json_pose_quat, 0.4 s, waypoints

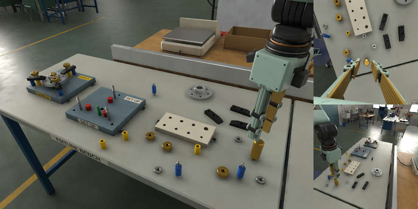R 845 -208 135, -1 1 -100, 92 -39 -2, 46. Base. Camera 287 -204 579, 69 43 -58, 50 -86 -5
{"arm": {"position": [0.845, -0.208, 0.135], "rotation": [0.009, -0.834, -0.551, 0.000], "gripper": 0.046}, "base": [0.000, 0.000, 0.000]}

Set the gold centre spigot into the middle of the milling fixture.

{"arm": {"position": [0.847, -0.216, 0.120], "rotation": [0.000, -0.837, -0.547, 0.000]}}
